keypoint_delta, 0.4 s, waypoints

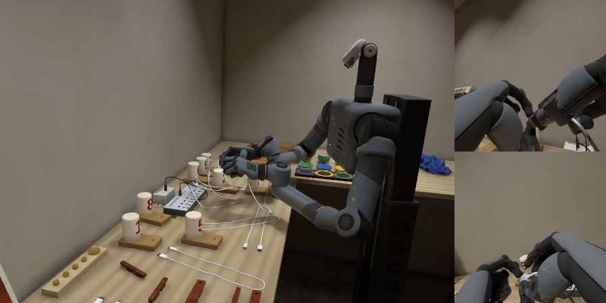R 15 406 1299, -46 45 -76, -89 -27 37, 22, tips 17 29 123, 25 68 125, 6 67 124, -13 40 67. L -2 424 1275, -80 46 37, 59 69 42, 4, tips 17 -31 108, 25 -58 109, 6 -45 63, -14 -43 56. Base. Camera 607, 1 26 97, 100 -3 0

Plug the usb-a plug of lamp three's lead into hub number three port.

R501494484486507512497520519t500501500i500496500m500497500r500500501 L499500500499497497504504501t501495498i499505497m500500501r500500500 B500500500
